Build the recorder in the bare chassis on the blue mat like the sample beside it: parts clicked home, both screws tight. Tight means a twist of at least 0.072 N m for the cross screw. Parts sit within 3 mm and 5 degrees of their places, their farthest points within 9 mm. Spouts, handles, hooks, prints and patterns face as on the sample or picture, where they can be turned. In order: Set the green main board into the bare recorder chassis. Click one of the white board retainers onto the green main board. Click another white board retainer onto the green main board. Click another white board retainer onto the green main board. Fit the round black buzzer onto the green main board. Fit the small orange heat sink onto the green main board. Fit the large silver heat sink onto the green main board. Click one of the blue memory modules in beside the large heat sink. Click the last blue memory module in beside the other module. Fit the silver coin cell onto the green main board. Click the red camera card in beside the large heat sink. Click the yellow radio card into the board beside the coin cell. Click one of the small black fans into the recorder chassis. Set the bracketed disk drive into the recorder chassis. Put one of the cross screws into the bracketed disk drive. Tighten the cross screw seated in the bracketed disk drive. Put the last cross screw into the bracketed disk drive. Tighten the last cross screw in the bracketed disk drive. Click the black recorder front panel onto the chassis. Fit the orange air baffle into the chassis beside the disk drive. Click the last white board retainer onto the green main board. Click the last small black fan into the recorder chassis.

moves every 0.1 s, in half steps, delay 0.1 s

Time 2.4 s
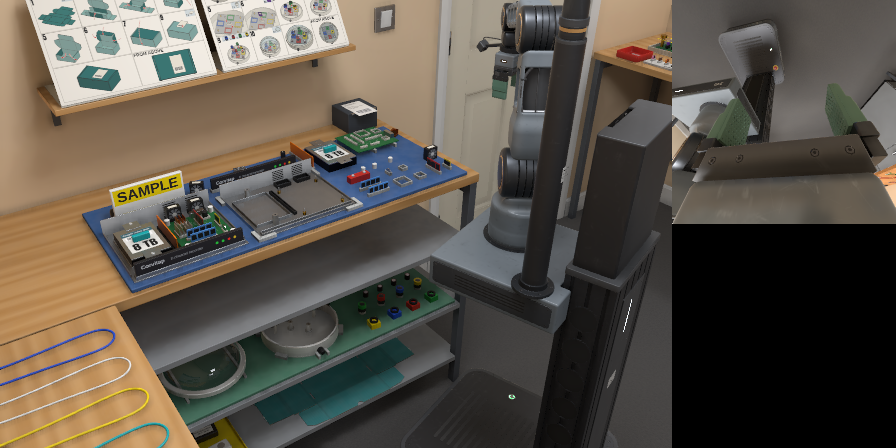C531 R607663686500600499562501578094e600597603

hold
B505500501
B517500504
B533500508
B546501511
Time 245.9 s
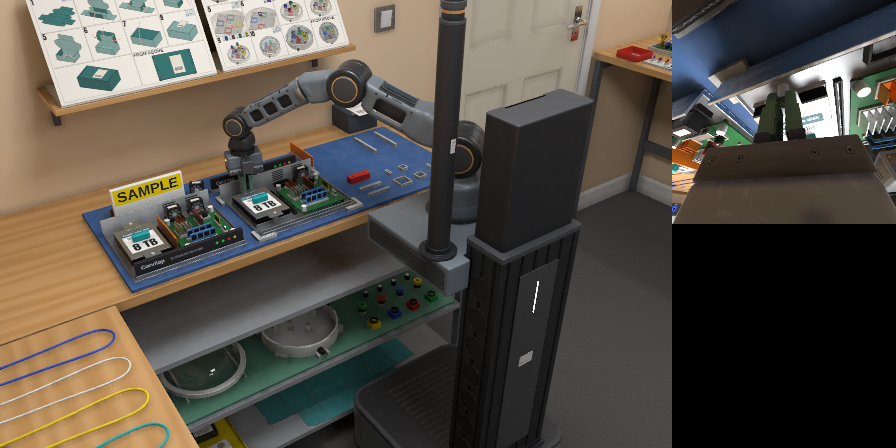C531 R428724668502600499598498520007e501639646

R499498503501606502500
R499498503500580500500
R500500500500482500500
hold
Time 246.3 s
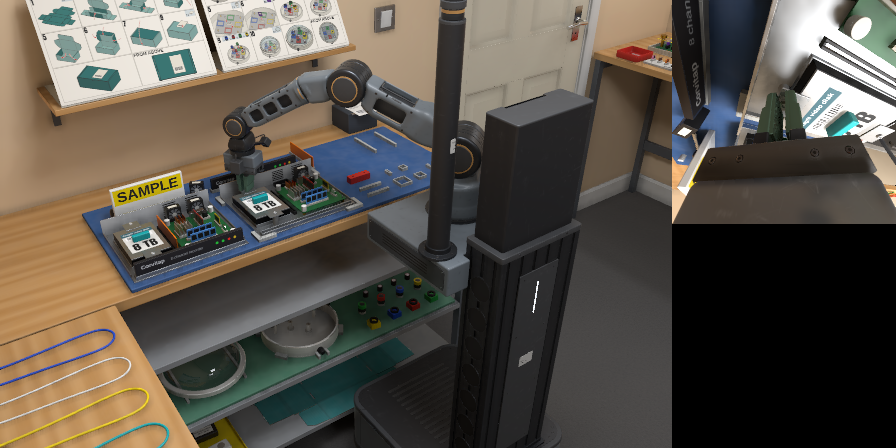C531 R428724668502600499592498461008e501639646

hold
hold
hold
R500498500500532500500
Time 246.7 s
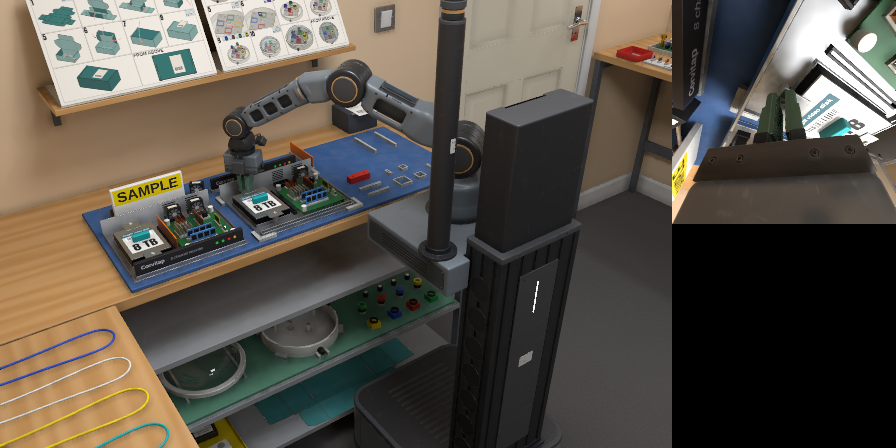C531 R428724668501600500598499478008e501639646

R500498500500566500500
R500496500500578500500
R500496500500578500500
R501496502502578499500
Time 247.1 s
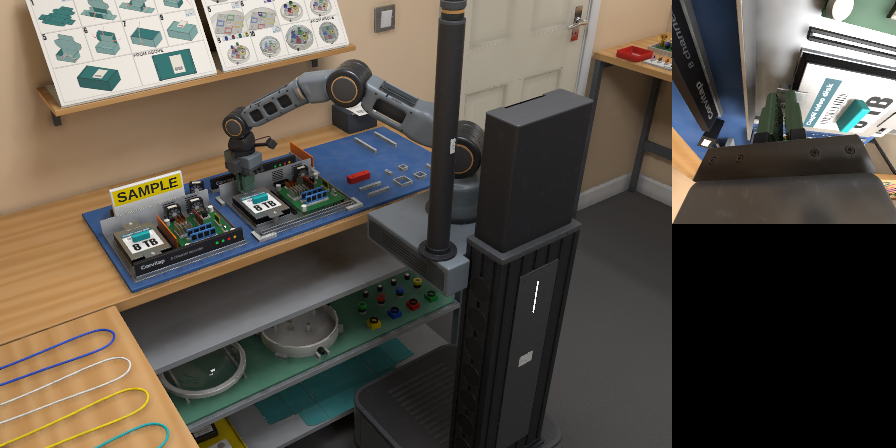C531 R427724668501600499573498432008e501639646

R501498502502572499500
R500498500500544500500
R500498500500516500500
hold
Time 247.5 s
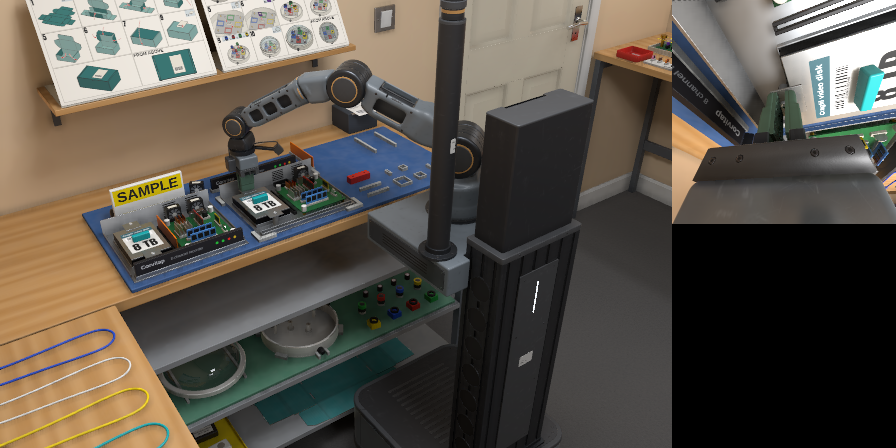C531 R428724668502600500546499411007e501639646

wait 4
R499496498
hold
hold
R500496500500500500510
R500496500498500501506
hold
hold
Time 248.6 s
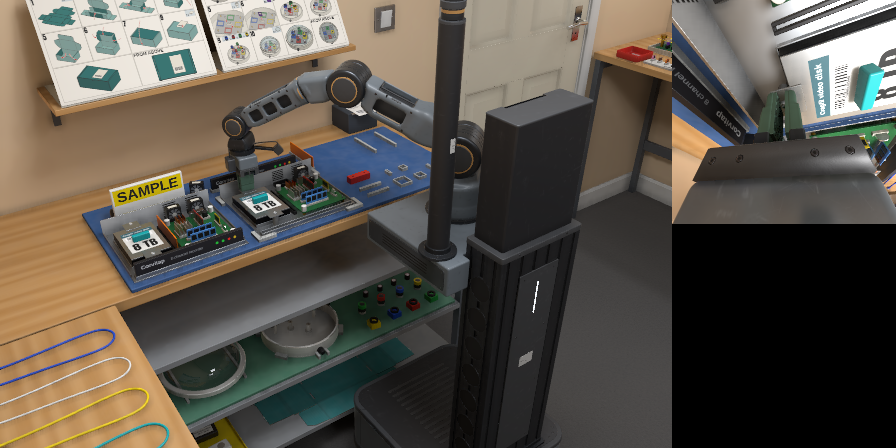C531 R428724668502600499546498411007e501639646

hold
hold
R500502500500476500500
R502502499500432500500
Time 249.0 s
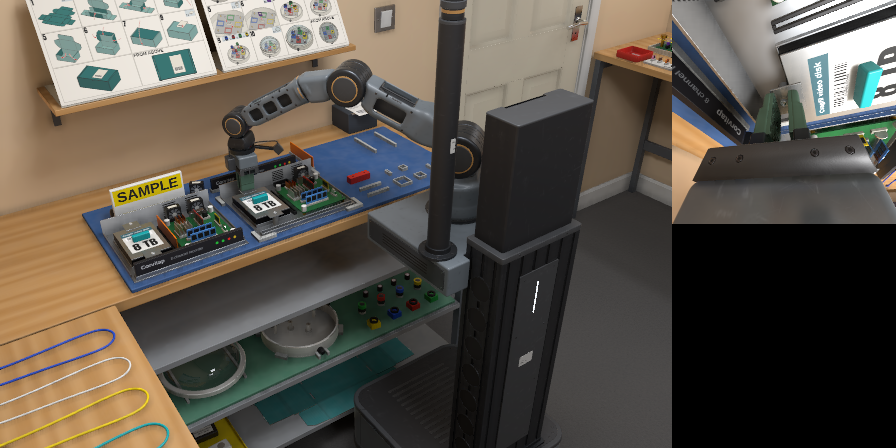C531 R427724668501600499548498412013e501639646

R502500499500400500500
R500500500500392500500
R500500500500390500500
R500500500498390501500
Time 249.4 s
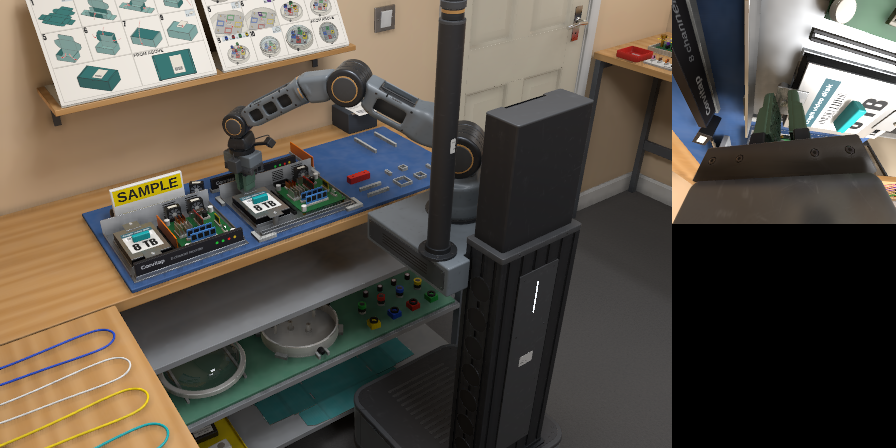C531 R427724668502600500594498466013e501639646

R500500500498390501500
R501500502500390500500
R500500500500390500500
R500498500500390500500
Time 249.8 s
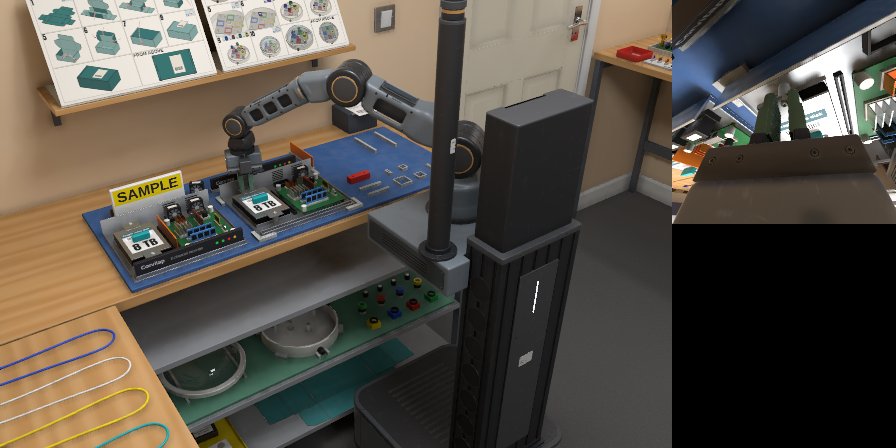C531 R427724668501600500589499546013e501639646

R500500500500414500500
R500500500499460498500
R500500500499490498500
hold
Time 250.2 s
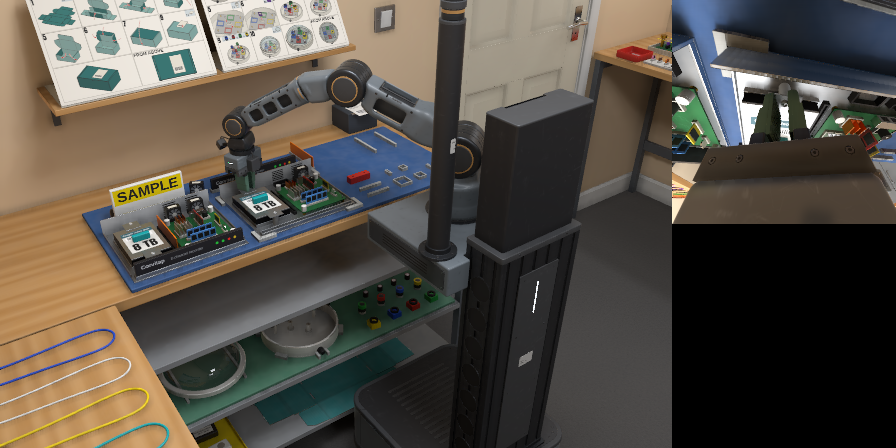C531 R427724668502600499556499583013e501639646

R500500500501502502487
hold
R500500500500500500500
hold
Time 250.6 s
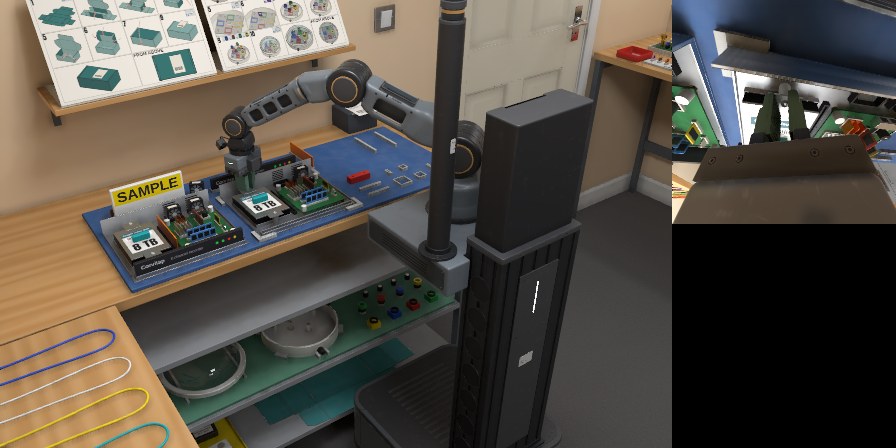C531 R427724668501600500556499583013e501639646

hold
hold
hold
hold
R500500500500542500500
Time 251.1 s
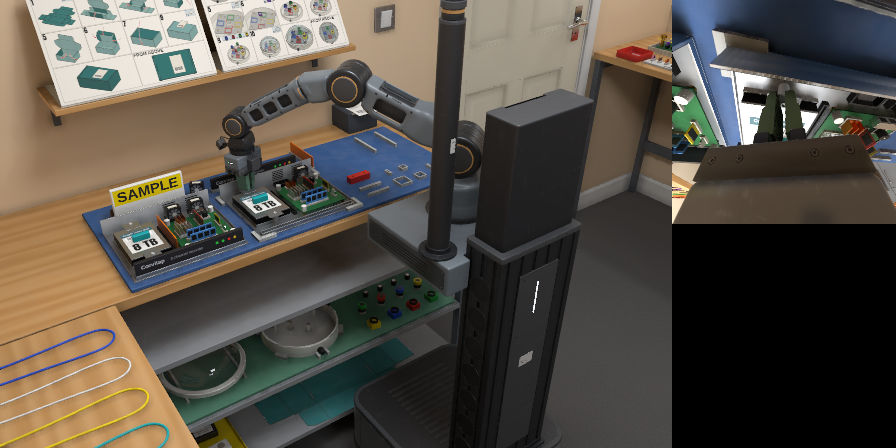C531 R427724668502600500556499583007e501639646

R500500500500584500500
R500500500500598500500
R500500500500466500500
hold
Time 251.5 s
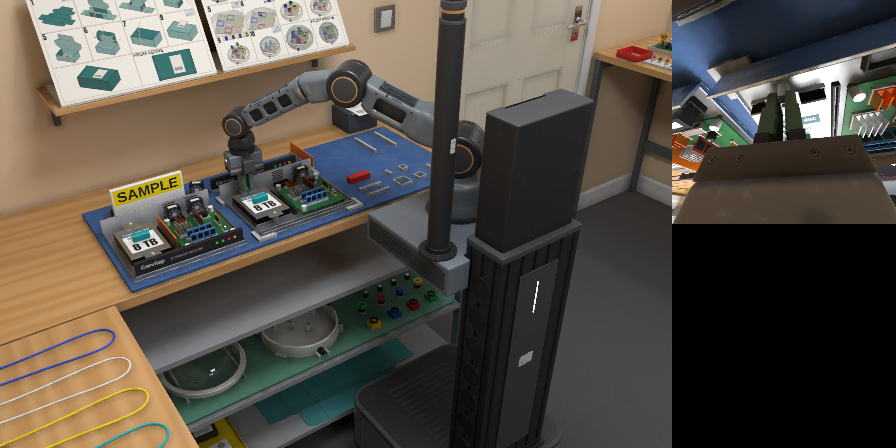C531 R428724668502600500579499561007e501639646

hold
hold
hold
R500500500500536500500
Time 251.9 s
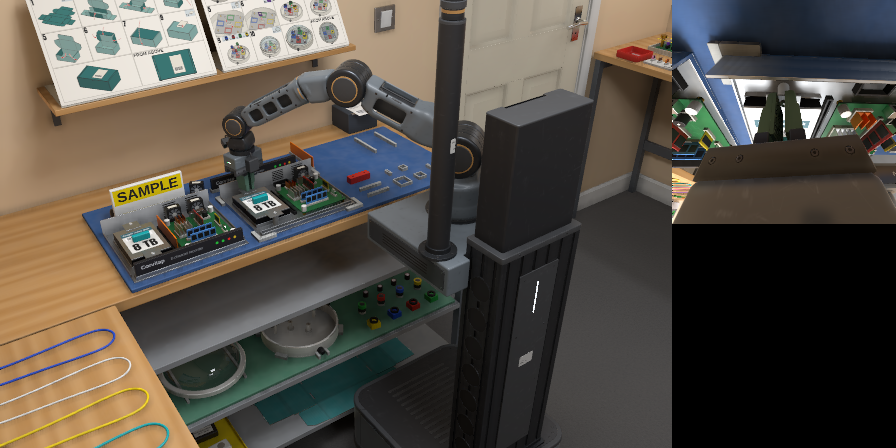C531 R428724668502600500568499573007e501639646

R498500501498570501500
R498500501499584503500
R498500501501578502500
R500500500500550500500
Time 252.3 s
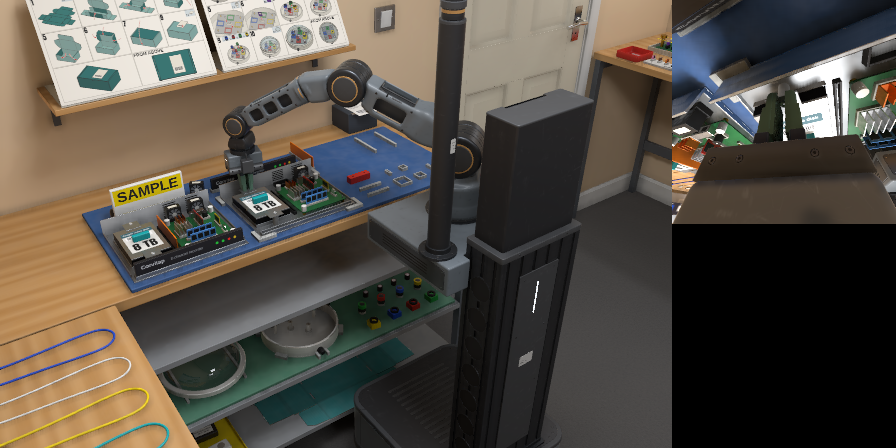C531 R428724668501600499596499526007e501639646

hold
hold
hold
R500500500500500500516
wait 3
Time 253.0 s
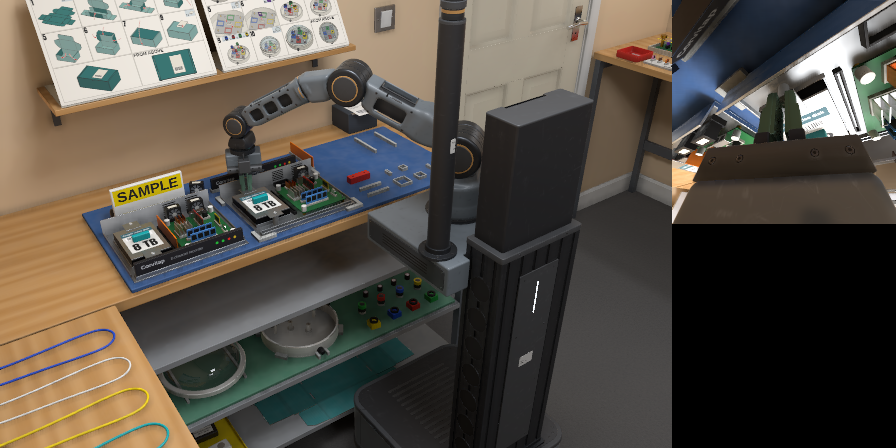C531 R428724668501600499598499518007e501639646

hold
hold
R500500500
hold
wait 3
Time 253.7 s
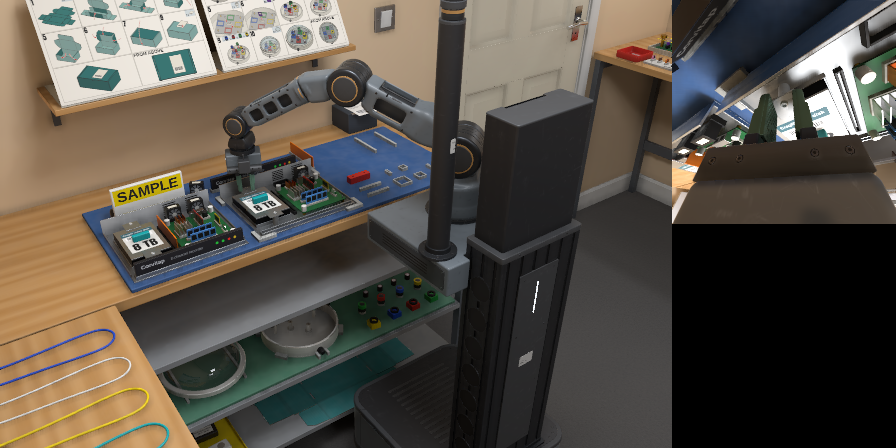C531 R427724668501600499598499518023e501639646

R500502500
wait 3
R501500502500500500477
hold
hold
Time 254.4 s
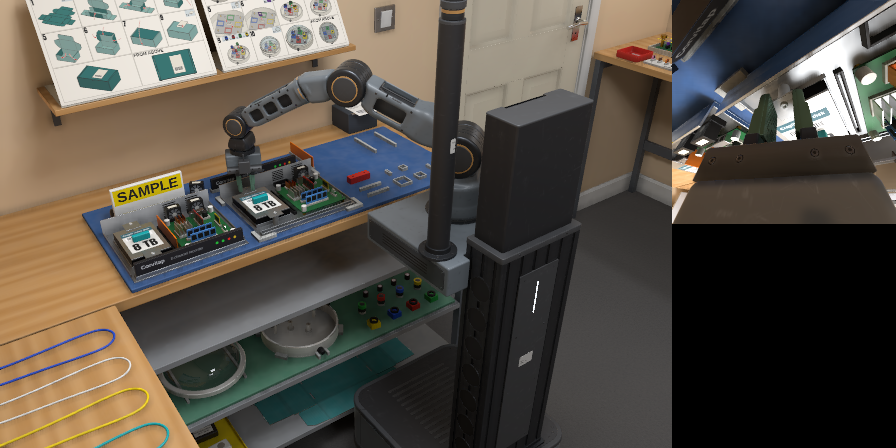C531 R428724669501600499598499518019e501639646

hold
hold
hold
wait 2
R500500500500508500500
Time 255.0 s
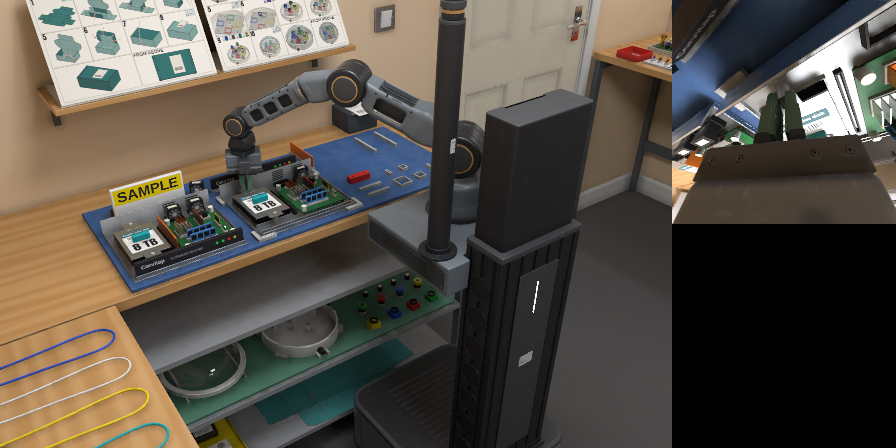C531 R427724669501600499598499518007e501639646

R500500500500516500500
R500500500500518500500
R500500500500494500500
hold
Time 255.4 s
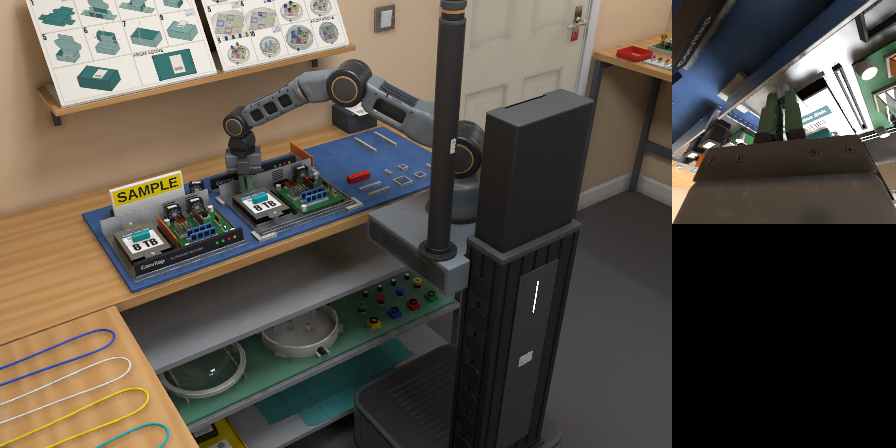C531 R428724669501600499600499510007e501639646

hold
hold
hold
R500500500500500500516
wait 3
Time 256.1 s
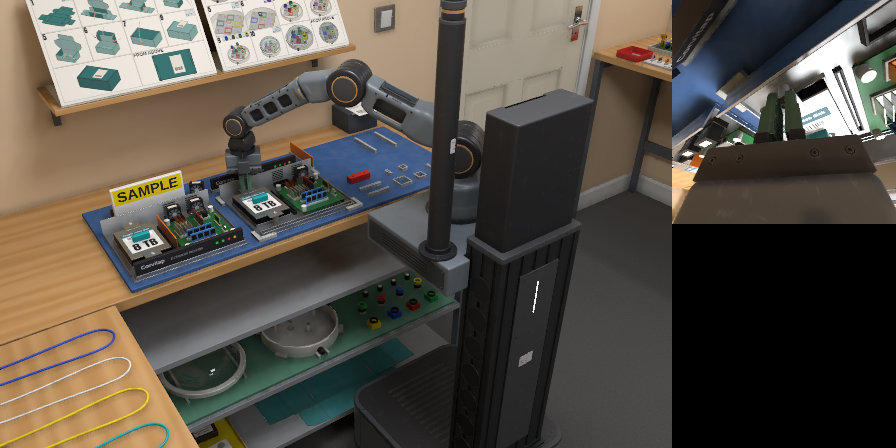C531 R428724669501600499599499515007e501639646

hold
hold
hold
hold
R502482503
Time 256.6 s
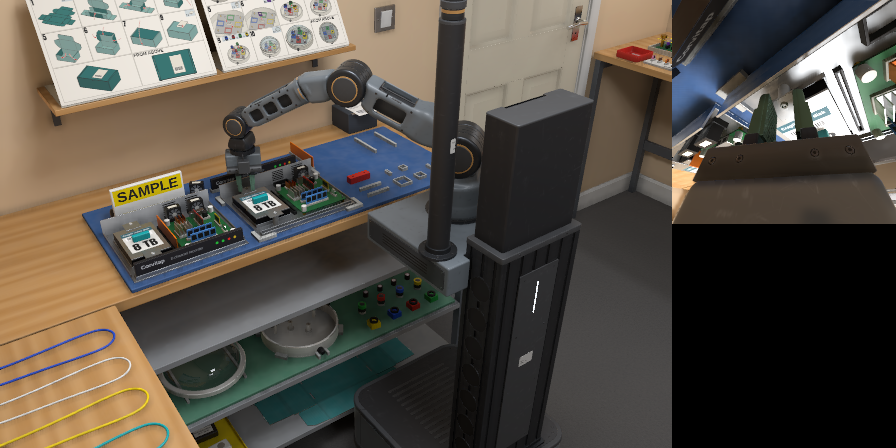C531 R427724669501600499599499515023e501639646

R504466510500504500513
R506464525501520502500
R507472538502538503500
R511480552503552505500
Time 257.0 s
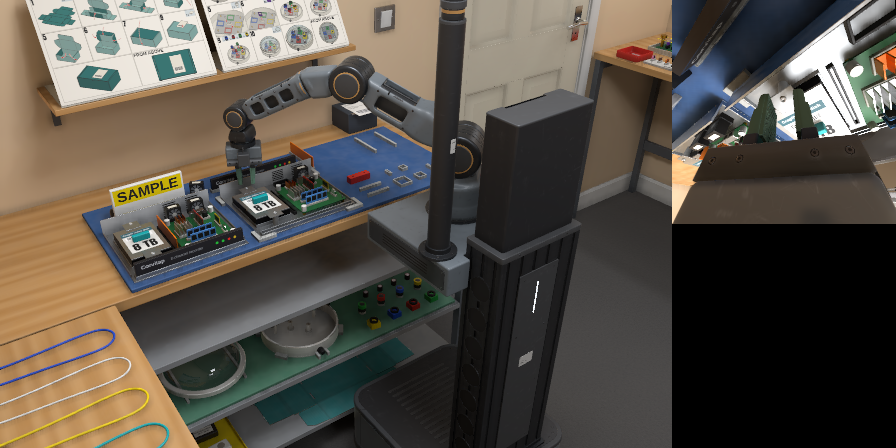C531 R428718672500600500600500505033e503636648

R514482562503558505500
R514484564501560506500
R514486564503560505500
R514486564503560505500
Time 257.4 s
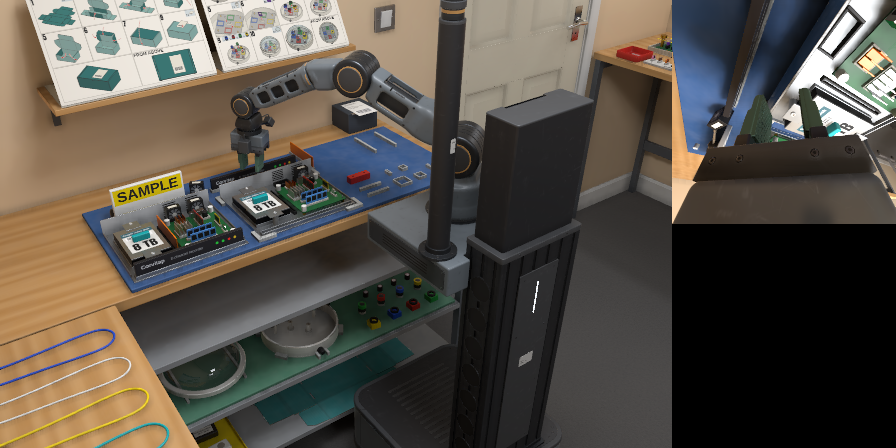C531 R431714685497600502592504462036e506635653

R514486564503560505500
R513488560503556505500
R511490552503548505500
R509492537502536503500
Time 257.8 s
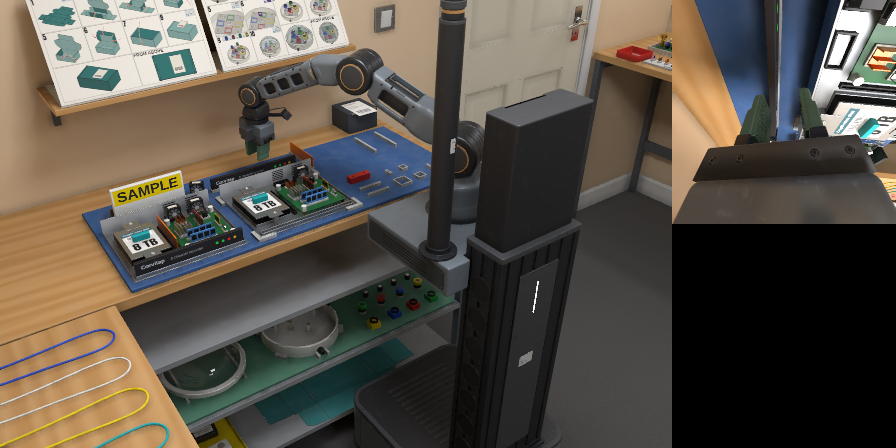C531 R434712699495600507567508426036e508636658

R506494525501522502500
hold
hold
hold
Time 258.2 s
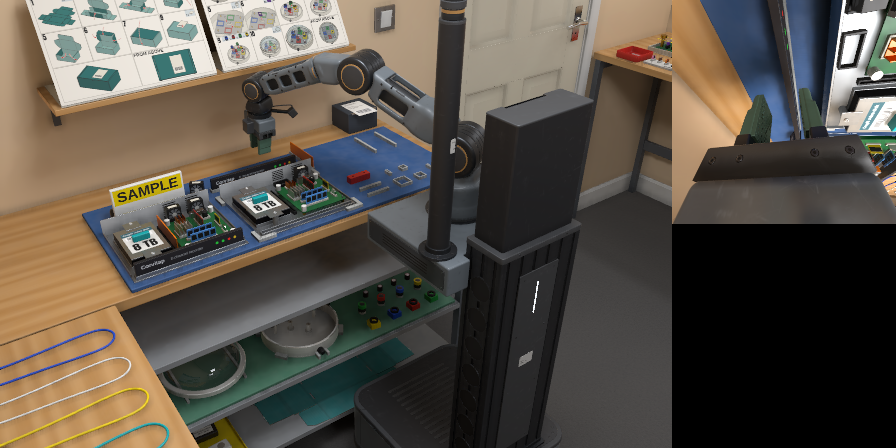C531 R434711703495600508556510418036e508637659

hold
hold
hold
R501500502
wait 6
R491514494496502498488
